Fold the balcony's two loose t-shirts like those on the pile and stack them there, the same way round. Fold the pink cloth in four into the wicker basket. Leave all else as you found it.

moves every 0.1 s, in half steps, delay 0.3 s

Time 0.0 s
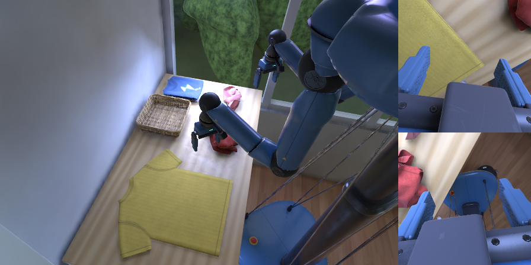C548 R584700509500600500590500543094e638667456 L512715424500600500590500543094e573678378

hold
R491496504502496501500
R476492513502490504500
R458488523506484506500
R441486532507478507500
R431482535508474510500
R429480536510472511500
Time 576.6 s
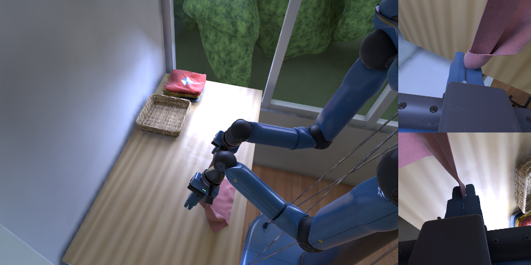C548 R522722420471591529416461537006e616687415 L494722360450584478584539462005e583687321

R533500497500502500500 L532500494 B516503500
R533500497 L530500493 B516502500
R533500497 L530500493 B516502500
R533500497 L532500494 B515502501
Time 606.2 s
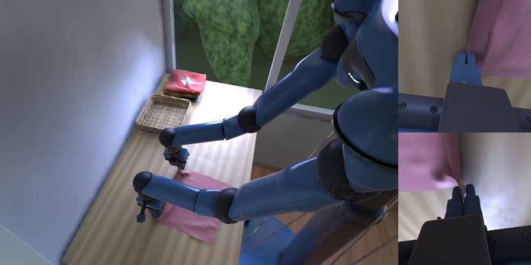C548 R487755424520598508406517531006e550672420 L462758368508600496592491462002e526674337

hold
hold
hold
hold
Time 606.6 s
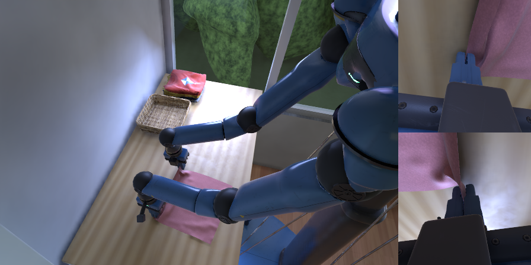C548 R487755424520598508406517531006e550672420 L462758368508600496592491462002e526674337

hold
hold
hold
hold
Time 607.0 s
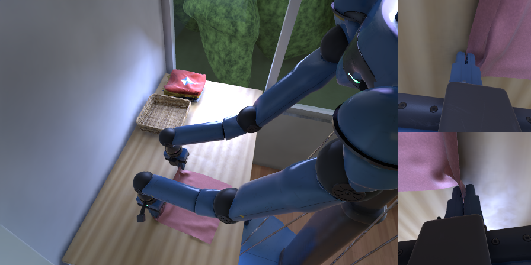C548 R487755424520598508406517531006e550672420 L462758368508600496592491462002e526674337

hold
hold
hold
hold
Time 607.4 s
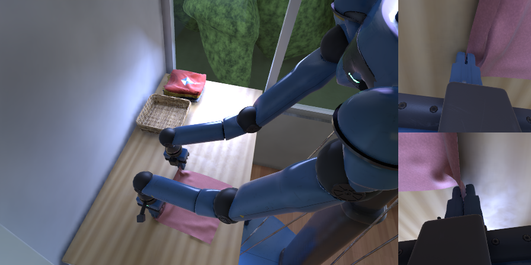C548 R487755424520598508406517531006e550672420 L462758368508600496592491462002e526674337

hold
hold
hold
hold
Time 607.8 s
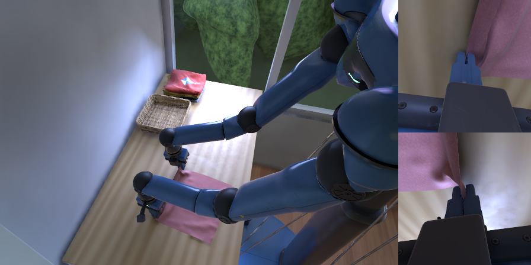C548 R487755424520598508406517531006e550672420 L462758368508600496592491462002e526674337

hold
hold
hold
hold
hold
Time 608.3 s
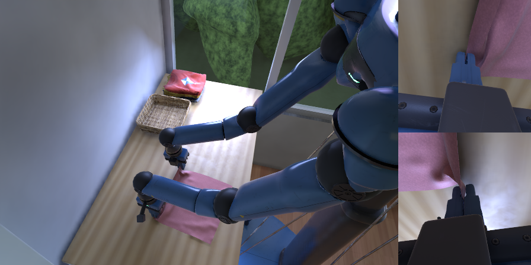C548 R487755424520598508406517531006e550672420 L462758368508600496592491462002e526674337

hold
hold
hold
hold
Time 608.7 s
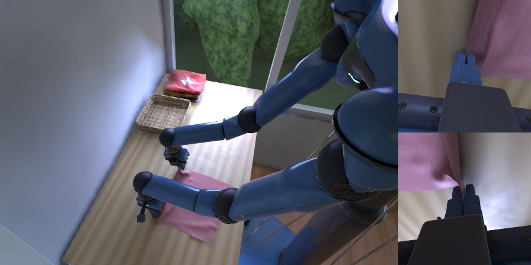C548 R487755424520598508406517531006e550672420 L462758368508600496592491462002e526674337

hold
hold
hold
hold
hold
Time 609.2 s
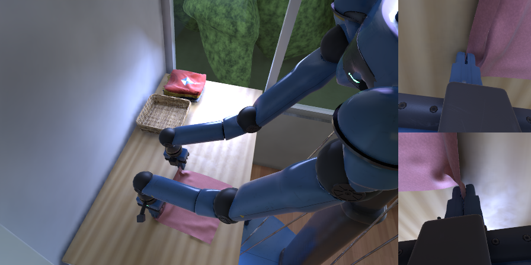C548 R487755424520598508406517531006e550672420 L462758368508600496592491462002e526674337

hold
hold
hold
hold
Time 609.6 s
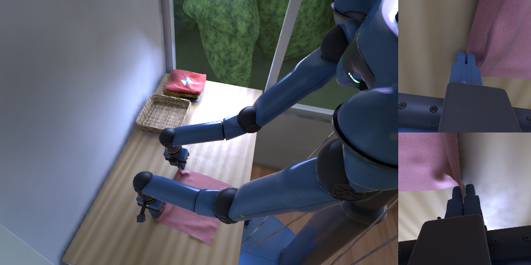C548 R487755424520598508406517531006e550672420 L462758368508600496592491462002e526674337

hold
hold
hold
hold
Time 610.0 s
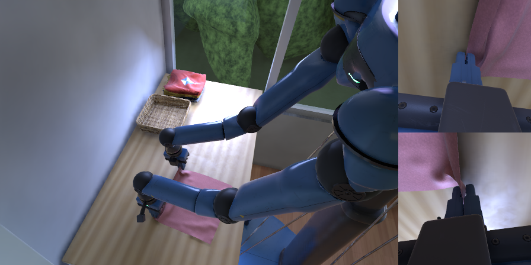C548 R487755424520598508406517531006e550672420 L462758368508600496592491462002e526674337

hold
hold
hold
hold
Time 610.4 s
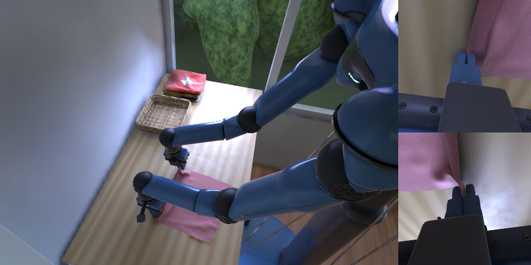C548 R487755424520598508406517531006e550672420 L462758368508600496592491462002e526674337

hold
hold
hold
hold
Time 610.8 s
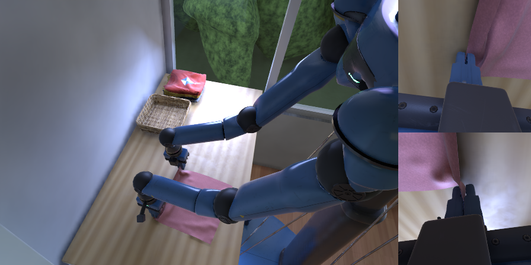C548 R487755424520598508406517531006e550672420 L462758368508600496592491462002e526674337

hold
hold
hold
hold
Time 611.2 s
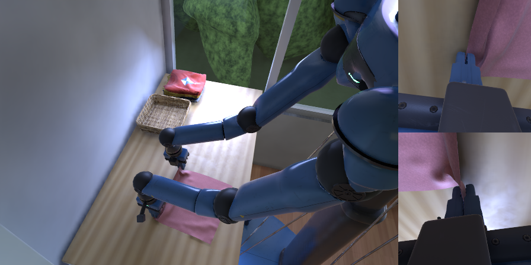C548 R487755424520598508406517531006e550671420 L462758368508600496592491462002e526674337

hold
hold
hold
hold
